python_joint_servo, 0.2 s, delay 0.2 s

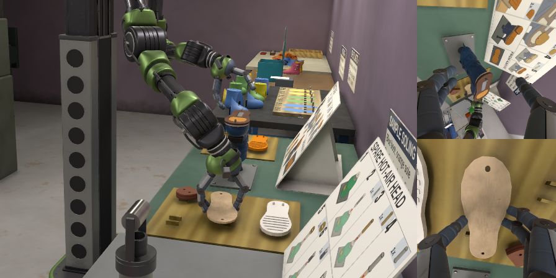R joints 47 24 47 42 -60 95, 484 -562 799, -1 -1 -100, -94 -34 1, 61, tips 0 -41 145, 12 41 146, -12 33 146. L joints -48 -15 109 -64 -33 -91, 445 -87 996, 53 -45 -72, 81 4 58, 105, tips 0 62 146, 12 -61 147, -12 -61 147. Torso joints 760. Base. Camera 655 -1740 1305, -17 95 -27, 98 19 5
right.servo_j([0.822, 0.410, 0.823, 0.738, -1.051, 1.656])
right.gripper.move(0.061)
right.move_thumb(0.000, -0.041, 0.145)
right.move_index(0.012, 0.041, 0.146)
right.move_middle(-0.012, 0.033, 0.146)
left.servo_j([-0.843, -0.270, 1.909, -1.125, -0.571, -1.581])
left.gripper.move(0.105)
left.move_thumb(0.000, 0.062, 0.146)
left.move_index(0.012, -0.061, 0.147)
left.move_middle(-0.012, -0.061, 0.147)
torso.move(0.760)
base.move(0.000, 0.000, 0.000)

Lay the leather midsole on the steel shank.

right.servo_j([0.807, 0.228, 1.331, 0.655, -1.190, 1.907])
right.gripper.move(0.046)
right.move_thumb(0.000, -0.030, 0.144)
right.move_index(0.012, 0.033, 0.145)
right.move_middle(-0.012, 0.023, 0.145)
left.servo_j([-0.641, -0.320, 1.911, -0.946, -0.510, -1.863])
left.gripper.move(0.089)
left.move_thumb(0.000, 0.052, 0.146)
left.move_index(0.012, -0.051, 0.146)
left.move_middle(-0.012, -0.052, 0.146)
